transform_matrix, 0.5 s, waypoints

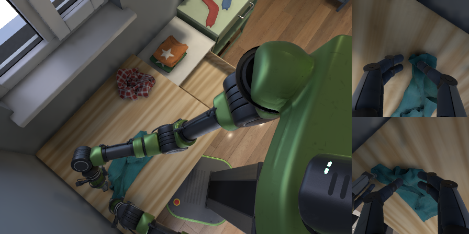R 534 54 864, 4 2 -100, 59 -81 1, 29, tips 0 -24 146, 12 23 147, -12 22 146. L 431 152 788, 7 -1 -100, 99 -12 7, 28, tips 0 23 145, 12 -22 147, -12 -22 147. Base. Camera 235 4 1918, 3 -28 -96, -98 -20 3
right matrix: 0.808 0.588 0.036 0.534 0.587 -0.809 0.019 0.054 0.041 0.006 -0.999 0.864; gripper: 0.029; thumb: 0.000 -0.024 0.146; index: 0.012 0.023 0.147; middle: -0.012 0.022 0.146
left matrix: 0.125 0.990 0.071 0.431 0.992 -0.125 -0.006 0.152 0.002 0.071 -0.997 0.788; gripper: 0.028; thumb: 0.000 0.023 0.145; index: 0.012 -0.022 0.147; middle: -0.012 -0.022 0.147
base: 0.000 0.000 0.000

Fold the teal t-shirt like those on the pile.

right matrix: 0.808 0.588 0.036 0.534 0.587 -0.809 0.019 0.054 0.040 0.006 -0.999 0.864; thumb: 0.000 -0.024 0.145; index: 0.012 0.022 0.146
left matrix: 0.125 0.990 0.071 0.433 0.992 -0.125 -0.007 0.153 0.002 0.071 -0.997 0.785; gripper: 0.021; thumb: 0.000 0.020 0.145; index: 0.012 -0.019 0.147; middle: -0.012 -0.018 0.147
